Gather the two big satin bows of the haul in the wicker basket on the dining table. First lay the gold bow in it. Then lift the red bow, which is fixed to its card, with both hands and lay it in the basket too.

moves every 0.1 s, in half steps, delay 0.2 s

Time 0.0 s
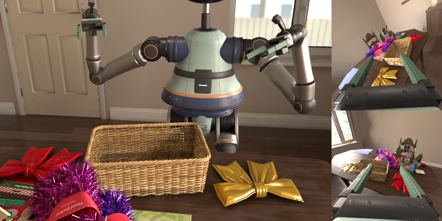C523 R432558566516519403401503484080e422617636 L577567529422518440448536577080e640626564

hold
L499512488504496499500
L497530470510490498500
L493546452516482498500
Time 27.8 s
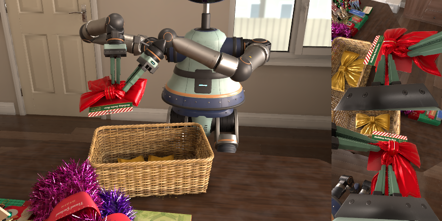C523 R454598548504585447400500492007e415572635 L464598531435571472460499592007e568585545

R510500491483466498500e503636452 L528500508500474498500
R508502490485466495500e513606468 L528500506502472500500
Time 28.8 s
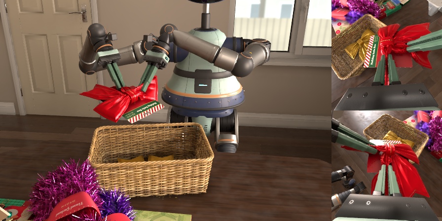C523 R463598532543573447421502438007e416601615 L481598526461574445418499557007e569579545

R531498421507480504500e535496387 L538498442507470496500e511470495
R538498407508478506500e547484382 L542498433508466498500e512474497
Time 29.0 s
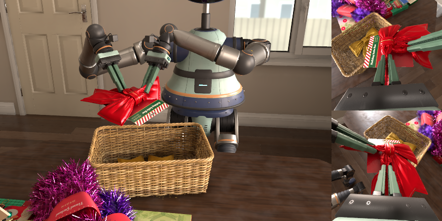C523 R466598524546575453426502432007e419603604 L484598520468576443413499549007e570577544

R539498405508476506500 L543498430506466499500
R539496405508478506500 L541496429508466498500
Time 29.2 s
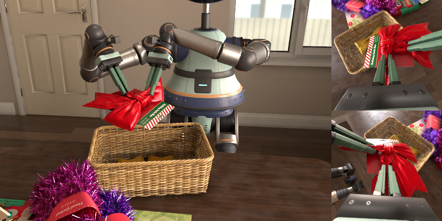C523 R469598517548577458431503428007e424601591 L488598515473577442408498540007e571574544

R538496407506480509500 L539496431508466498500
R538504407506478509500 L538502434506468499500
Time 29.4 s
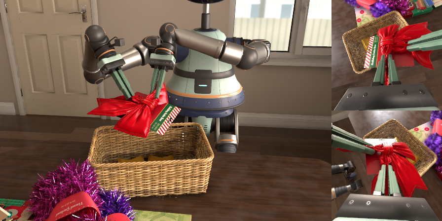C523 R475597504550580467440504420007e431597580 L494597505484580442403498524007e571573544

R535512414504480507500 L533512437506472499500
R530528425504484507500 L528526444508476500500
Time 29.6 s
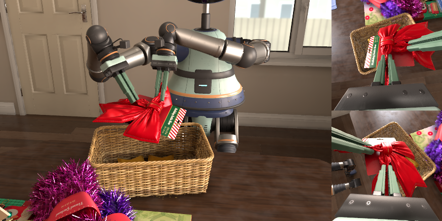C523 R478598496550582472446505416007e440591570 L497598499489581442401498515007e570572545

R520552444506490507500 L522550460511482502500
R512572464508494506500 L513572474511490502500
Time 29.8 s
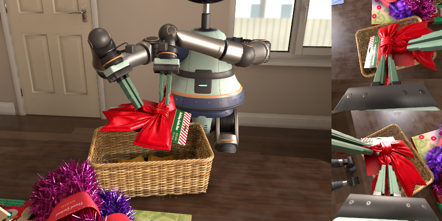C523 R482600488550584478452506413007e449586563 L500600493495583444400497506007e569572546

R504586481505498505500 L506584488511496502500
R501588494505502503500 L503586497511500504500
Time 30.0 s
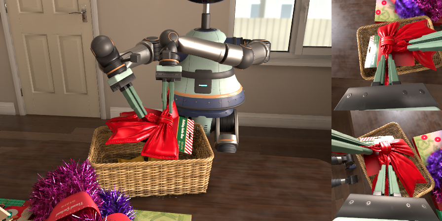C523 R484610484548586483455508411007e454585560 L502611490496586449400496501007e568576545

R498588499507502503500 L500588500509502504500
R500580498505502503500 L500580500509502504500
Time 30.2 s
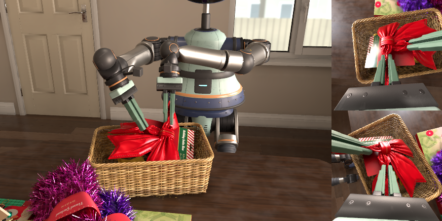C523 R484620483547587485454509412007e454590560 L502620489495588452400495501007e570581544

R500570498503502503500 L500568500507502503500
R498554499502500501500 L500554500
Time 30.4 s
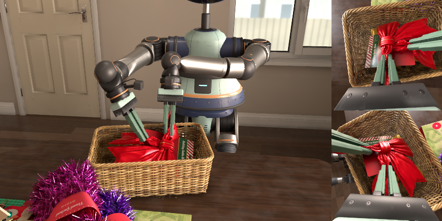C523 R484627483547587486454510412007e455593561 L502627489494589455400494501007e571586544

R500544500 L500546500
R500536500 L500536500
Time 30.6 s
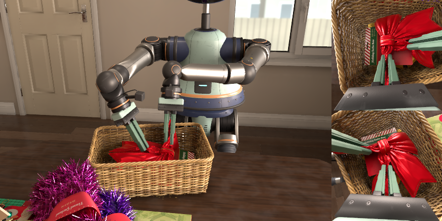C523 R484633483546588487454511412007e455596561 L502633489493589456400493502007e571589544

R498520500 L500518500
hold
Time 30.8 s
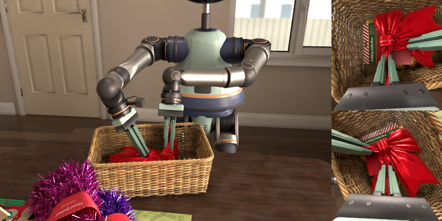C523 R484637483546588487454511412007e455598561 L502638489493589456400493502007e571591544

hold
L502500500
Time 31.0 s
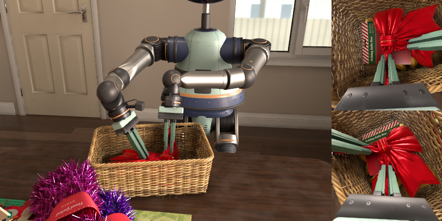C523 R484638483546588487454511412007e455598561 L502638489493589456400493502007e571591544

hold
hold
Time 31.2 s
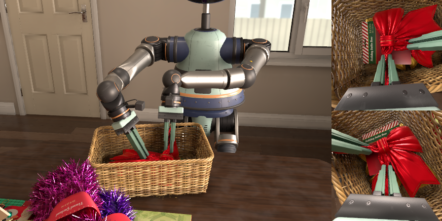C523 R484638483546588487454511412007e455598561 L502638489493589456400493502007e572591544

hold
hold
hold
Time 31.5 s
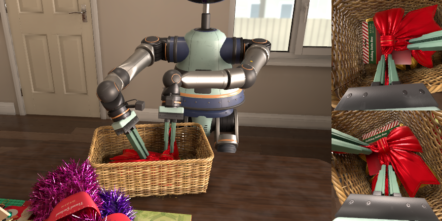C523 R484638483546588487454511412007e455598561 L502638489493589456400493502007e572592544

hold
R500500500500500500540 L500500500500500500540
R500500500500500500540 L500500500500500500540
R500500500500500500540 L500500500500500500540
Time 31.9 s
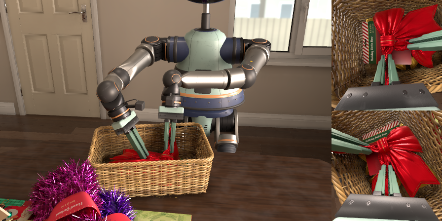C523 R484638483546588487454511412010e455598561 L502638489493589456400493502011e572592544

R500500498500500500538 L500500500500500500540
hold
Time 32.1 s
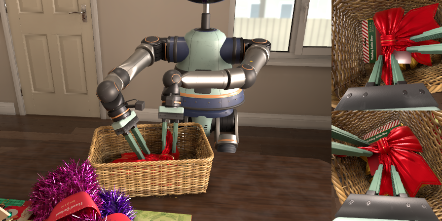C523 R484638483546588487454511412038e455598561 L502638489493589456400493502035e572592544

R502500500
hold
